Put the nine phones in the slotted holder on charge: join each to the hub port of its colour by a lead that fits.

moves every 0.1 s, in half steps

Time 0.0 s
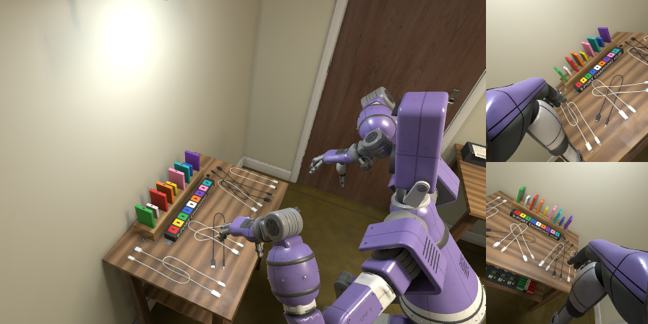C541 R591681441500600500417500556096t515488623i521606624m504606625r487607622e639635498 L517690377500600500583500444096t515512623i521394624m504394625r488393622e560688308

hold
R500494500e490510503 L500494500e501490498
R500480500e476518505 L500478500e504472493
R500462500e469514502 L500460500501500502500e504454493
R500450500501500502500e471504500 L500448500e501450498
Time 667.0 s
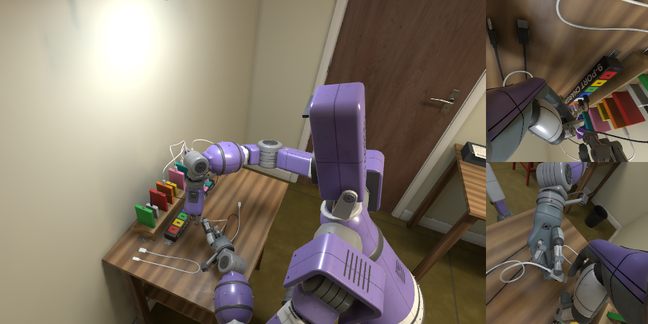C541 R479723431503595532491532406016t517525607i517569608m507544574r490540566e542679470 L484730424450468581494408460002t515462624i523445625m507446626r490457556e519719305

R549482592487524506500 L487502520516488468500
R569510591481532507500 L484502523522486459500
R581524589479538508500 L483502528524484452500t504465482i496515493m500518490e521526538
R586528592479540508500 L480502531527482447500e523528544
R586528592479540508500 L478500531526482445500e522526548
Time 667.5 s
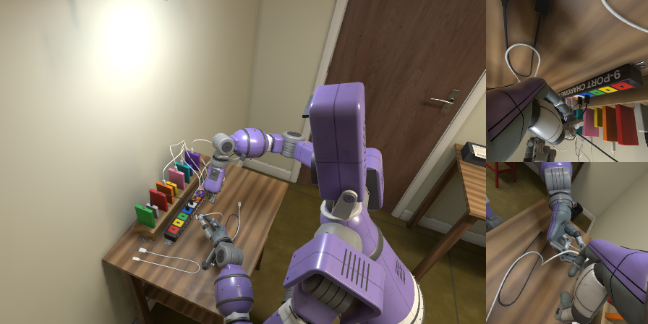C541 R496724454503599517463517409016t517525607i517569608m507544574r490540566e569683490 L479731430430476568469424442002t515462624i523445625m504446626r490457556e523725313

R585528588479540508500 L479502529526482445500e519524547
R579524582482538509500 L479500529525482447500e519520547
R574524577483534507500 L477498529525482447500e518518551
R560520564485526506500 L477498529527482447500e519516553
R545516548489520505500 L477500529527482447500t504466482i497517492m501517490
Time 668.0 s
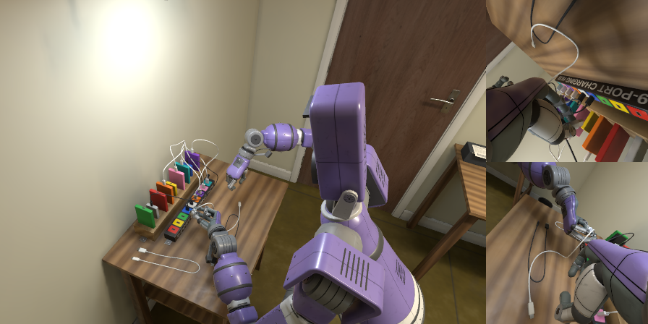C541 R515731473499600500436499423016t517525607i517569608m507544574r490540566e601680497 L473731437415500552452460422002t515462624i523445625m504446626r490457556e528730326

R524508526 L475500530527482447500
R509502510498504501500 L475498530527482447500
L475502528523482450500t503465482i495514493
L474510524521484457500
L474528520515490471500t505464481i495516492m500518489
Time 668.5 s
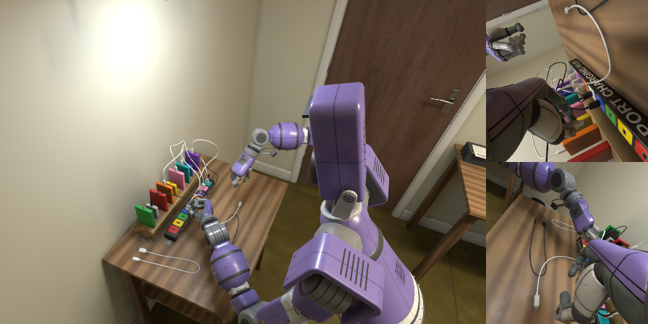C541 R518732476497600498432497426016t517525607i517569608m507544574r490540566e606678498 L467733444414528542456500410002t515462624i524445625m505446626r490457556e532732339

L473544516508494485500
L476548511
L481544507
L490526503
hold
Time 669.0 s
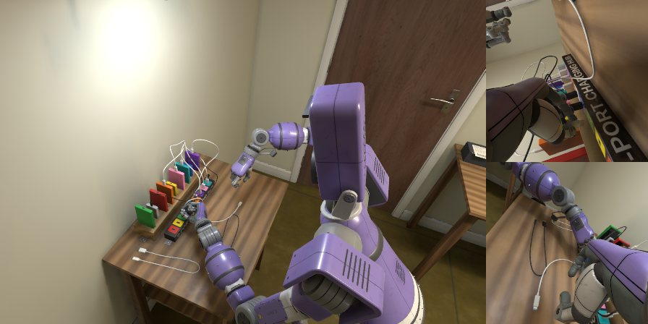C541 R518732476497600498432497426016t517525607i517569608m507544574r490540566e606678498 L461744446415532541459506409002t516462624i526446625m507445626r490457556e529731342

hold
L500500500
hold
L500502500499500504500
L501504502498498509500
L502508501500498508500
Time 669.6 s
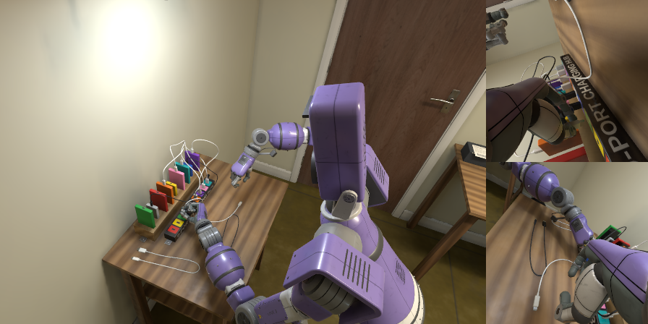C541 R518732476497600498432497426016t517525607i517569608m507544574r490540566e606678498 L461744446414530540459504409002t516462624i526446625m507445626r490457556e529731342

L500508500
L499510498
L499510498
L504508499
L508504498
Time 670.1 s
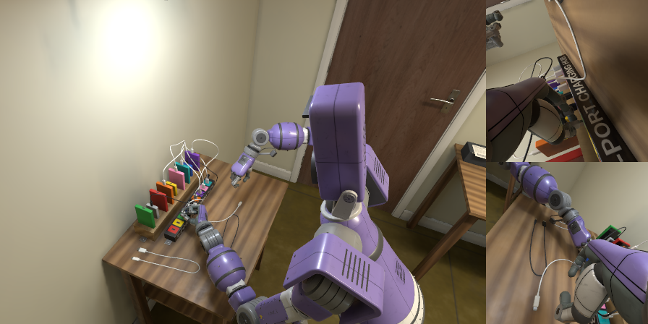C541 R518732476497600498432497426016t517525607i517569608m507544574r490540566e606678498 L461746446413528540459504409002t516462624i526446625m507445626r490457556e530731341

L507502496497500497500
L503502497495500489500
L496500501489500476500e493494519
L489500505486500464500
L491502505488500472500
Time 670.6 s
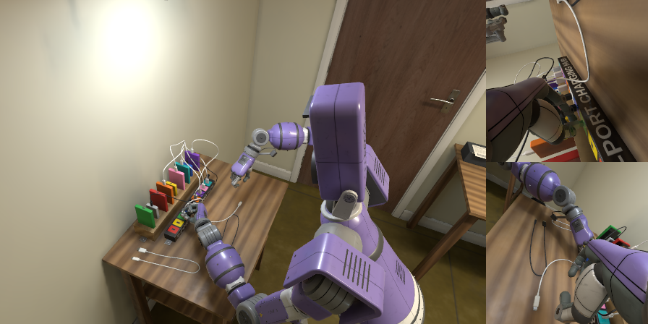C541 R518732476497600498432497426016t517525607i517569608m507544574r490540566e606678498 L461746446418542538460504409002t515462624i526446625m506445626r490457556e529730344

L496504501
hold
hold
L499510498t507458475i494519491m498522487
L498514499t507456473i493520490m498523486
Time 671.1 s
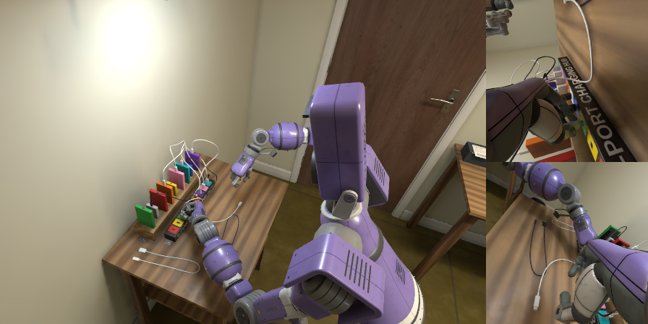C541 R518732476497600498432497426016t517525607i517569608m507544574r490540566e606678498 L461746446420547537460504409001t515462624i524446625m506445626r490457556e528729345

L497516497i494521490
L497518497i496522489
L497522497i494521489m498524485
L496524495
hold
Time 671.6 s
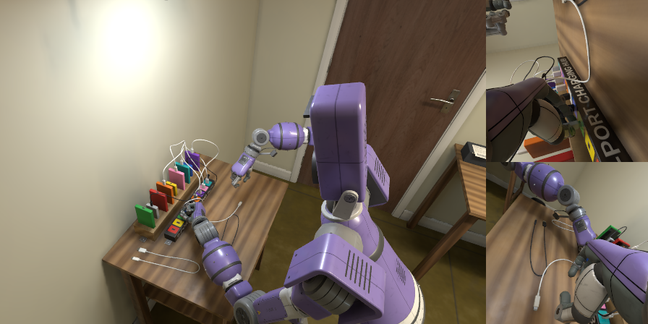C541 R518732476497600498432497426016t517525607i517569608m507544574r490540566e606678497 L461747446420546538460505409001t514462624i524446625m506445626r490457556e527729345

hold
L495526495
L494528493
L494524493
L496522493
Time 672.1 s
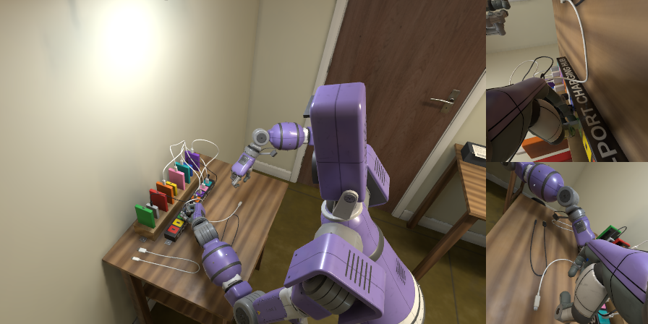C541 R518732476497600498432497426016t517525607i517569608m507544574r490540566e606678498 L461748446420546538460505409001t514462624i524446625m506445626r490457556e527729345

hold
Lt509457474i495520490
hold
L496524493
hold
L496524493
Lt506466483i498516493m498518490
L496516493t502488496i500506498m500507497
L496506493t500501500i500499500m499500500
L495500495m499499500
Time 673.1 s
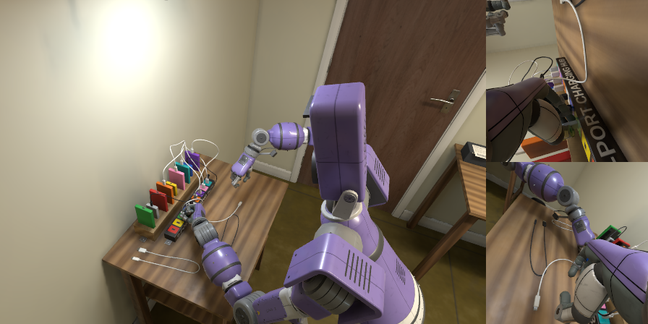C541 R518732476497600498432497426016t517525607i517569608m507544574r490540566e606678497 L461748446420547538460504409005t513463624i523443626m507443627r490457556e527729344

L495496495t501502500i499499500m499499500
Lt501502500i499499499m500499499
L497496497t501506500i500496499m500495499r500501502
L509492493i501495499m500495498r500501505
L519486486i502495499r500503506e504506478
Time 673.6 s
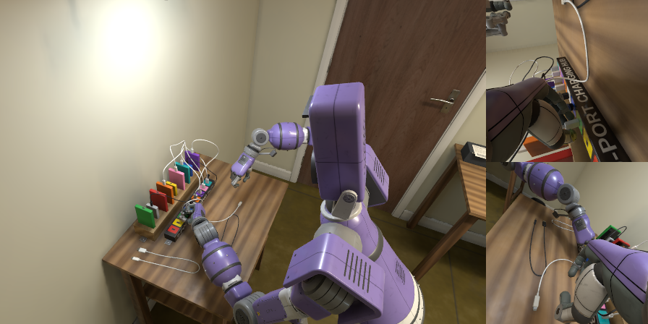C541 R518732476497600498432497426016t517525607i517569608m507544574r490540566e606678497 L462747445420548537460504409016t514468624i523437625m506437625r490458559e527730344

L526484476t501501500i501497500m500499499r500502506e505508467
L526478466i501501500m500501500r500501505e500504454
L530470446i500502501e501504435
L533464426r500500502
L534464416
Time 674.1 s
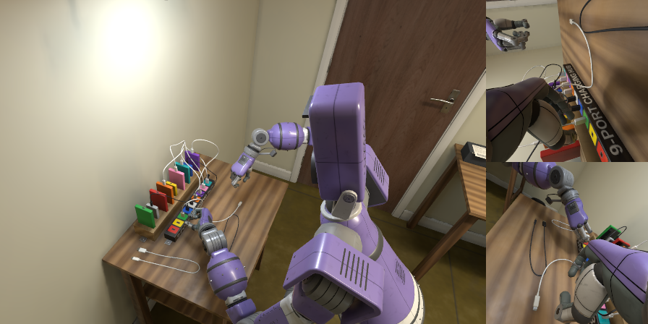C541 R518732476497600498432497426016t517525607i517569608m507544574r490540566e606678498 L469740432420547537460504408016t515469624i523437625m506438625r490460565e529731330

L532462414r500500501
L526470428
L518478447
L508490471
hold
